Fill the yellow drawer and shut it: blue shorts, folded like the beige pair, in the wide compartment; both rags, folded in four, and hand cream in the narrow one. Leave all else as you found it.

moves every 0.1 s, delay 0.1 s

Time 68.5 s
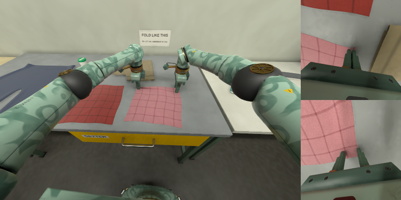C549 R540609366500600500510500599036e564540300 L481606371500600501509499600002e440550311 E506549

R500501500
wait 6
R500502500
hold
hold
R500501500
hold
hold
R500502500500500500490
R500502500500500500490
R500502499500500500490
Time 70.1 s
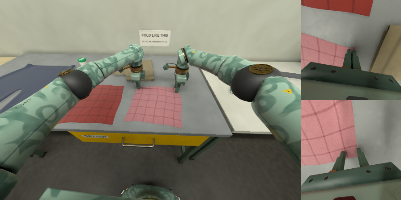C548 R540609367500600500510500599026e564540300 L481606371500600501509499600002e440550311 E506549

R500501499500500500490
R500501500499500500492
R500502500499500500492
R499502499500500500495
hold
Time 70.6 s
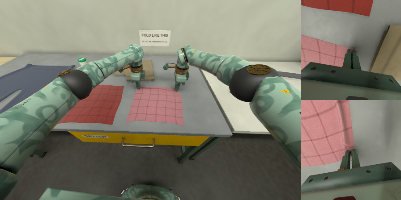C549 R540609367500600499510501599007e563540300 L481606371500600501509499600002e440550311 E506549

hold
hold
R501501500
hold
R500502500
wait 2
R500492498503499500500 L499491499502500500500
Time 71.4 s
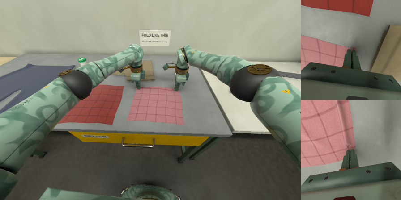C548 R540609367500600500510500599002e563540300 L481606371500600501509499600002e440551311 E506549

R500482496507499500500 L499480497505501499500
R501475492508500499500 L499474493507501499500
R499475488508500499500 L499475489507500499500
R499478485507500500500 L499478486507500499500
R499479483507500500500 L499479483507500499500
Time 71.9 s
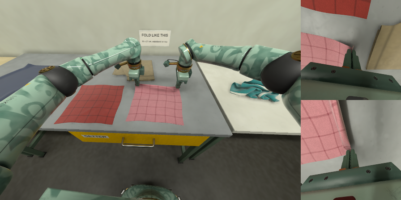C549 R540599363501599512509488599002e577531297 L481596367501599512510488599002e429548311 E506549

R498480479507500499500 L498481479507500499500
R498482476507500499500 L497482476507500499500
R498486474507500499500 L497485474507500499500
R498488473507500499500 L498487473507500500500
R498491471507500499500 L498490471506500500500
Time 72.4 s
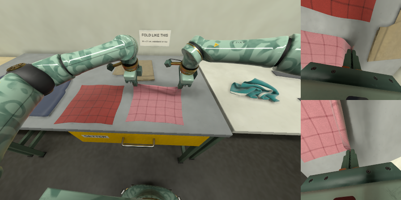C549 R539590350502596526509473596002e590522291 L479587355503596526510474596002e414544308 E506549

R498494470507500499500 L497493470506500499500
R498497470507500499500 L497496470507500499500
R498500471507500499500 L498499470507500500500
R498503471507500499500 L498503471507499500500
R498506472507500499500 L498506472507499500500
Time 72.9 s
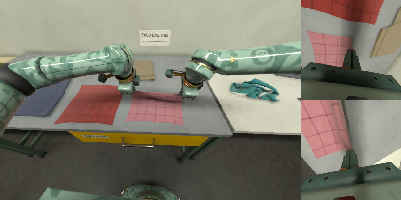C549 R537588335504592540508460591002e599518285 L478585339504592539509461591002e405542304 E506549

R498509475507500499500 L497508474507500499500
R498512476507500499500 L497511475507500499500
R498514478507500499500 L498514478507500500500
R498516481507500499500 L498516481507500500500
R498518485506500500500 L499518484506500500500
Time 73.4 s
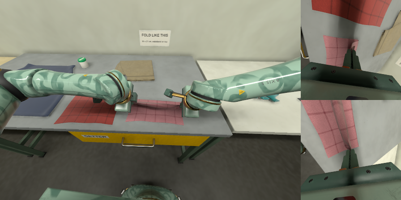C549 R536594322505585552508448585002e600519285 L476591326505586551508448585002e401544302 E506549

R499519488504500500500 L499520487504500500500
R500521491 L499521491
R500521494 L499520494501500500500
R499513498 L499513497
R500504499
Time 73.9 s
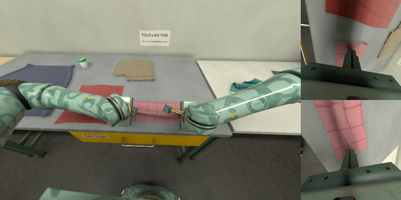C549 R536604316505583556508444582002e597525288 L476602320506583555508444583002e401552301 E506549

hold
hold
hold
R500499500500500500518 L500499500500500500518
R500497500500500500540 L500497499500500500540
R500496498500500500532 L500496498500500500535
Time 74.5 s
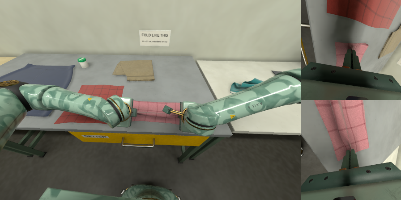C549 R536605316505583556507444582013e597526288 L476602320506583555508444583010e401553301 E506549

R499496495 L500495496
R499494495 L500494495
R500492495 L500492495499500500500
R500486492495501500500 L500485493495500501500
R500479491490500499500 L498479491491500501500
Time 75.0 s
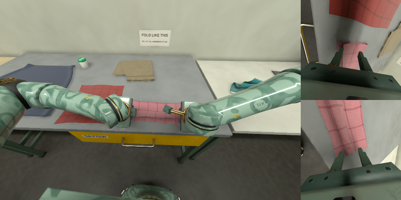C549 R535602315505583556507444582045e597524288 L476599319506583555508445583045e401551301 E506549

R500479497488495498500 L492479497489500501500
R500482503488490498500 L485482504489500501500
R500483507489488497500 L483483507489500501500
R500483508489488497500 L482483507489500501500
R500483507489488497500 L482483506489500501500
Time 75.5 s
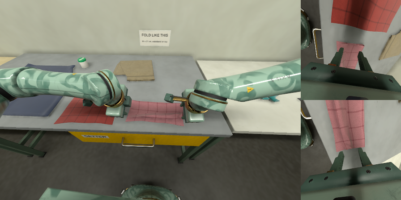C549 R536592314503592539495461592045e601517283 L470589318504592539509461592045e396541299 E506549

R500483507490487497500 L482483506489500501500
R501483507490487497500 L482483507490500501500
R501483507489488497500 L482483507490500501500
R500482507489487497500 L482483507490500501500
R500484506490488498500 L484484506490500501500
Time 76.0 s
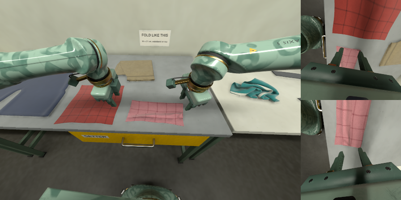C549 R536583319501598520472481594045e600511282 L460580322502598519510481598045e389535295 E506549

R501490504494493499500 L490490503
L497496501498499500500
hold
hold
R497508500499507500493 L512510498499500501492
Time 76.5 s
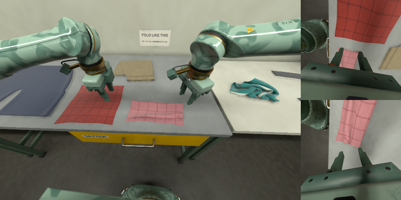C549 R536578321501599510461491592045e598509282 L456576324501600510509490599045e388532294 E506549

R495517501497513501485 L524520496498500501484
R495520502497516501500 L529524497497500500500
R494520502497517501492 L528523497497500500493
R493519501497516501500 L527522495497500500500
R493519501497516502492 L528522495497500500492
